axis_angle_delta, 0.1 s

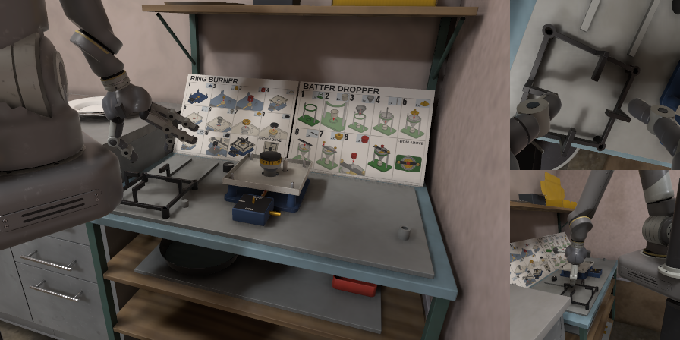R 354 255 921, 32 -4 -95, 77 -58 28, 70, tips 0 -48 176, 30 124 157, 0 45 177, -30 120 161. Base. Camera -9 -561 1231, 61 68 -39, 75 -66 2

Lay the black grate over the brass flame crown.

position: -3.1 2.4 -0.4; rotation: 0.36 -0.05 -0.93 14.5; gripper: 7.1; thumb: 0.0 0.0 0.0; index: 0.0 0.0 0.0; middle: 0.0 0.0 0.0; ring: 0.0 0.3 -0.3
base: 0.0 0.0 0.0
